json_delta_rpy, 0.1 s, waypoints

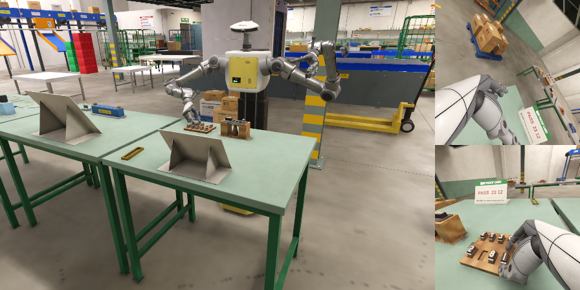R 555 -132 34, 0 63 -77, 100 -1 0, 20, tips 15 26 134, 17 77 135, 7 47 80, -11 43 71. L 461 456 387, 78 -59 -21, -47 -77 42, 104, tips 9 10 133, 25 -112 135, 6 -113 135, -11 -113 131. Base. Camera 1902 718 540, -82 -43 -39, -46 89 -2

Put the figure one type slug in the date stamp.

{"right": {"position": {"x": -0.1, "y": 0.7, "z": -4.0}, "rotation": {"roll": -0.5, "pitch": 0.0, "yaw": 0.0}, "grip": 0.16, "thumb": {"thumb_x": -0.2, "thumb_y": 0.8, "thumb_z": 0.1}, "index": {"index_x": -1.0, "index_y": -1.0, "index_z": 0.2}, "middle": {"middle_x": 0.0, "middle_y": 0.0, "middle_z": 1.2}, "ring": {"ring_x": 1.0, "ring_y": 0.0, "ring_z": 0.1}}, "left": {"position": {"x": 0.0, "y": 1.0, "z": -0.3}}, "base": {"forward": 0.1, "left": -0.4, "turn_left": 0.0}}
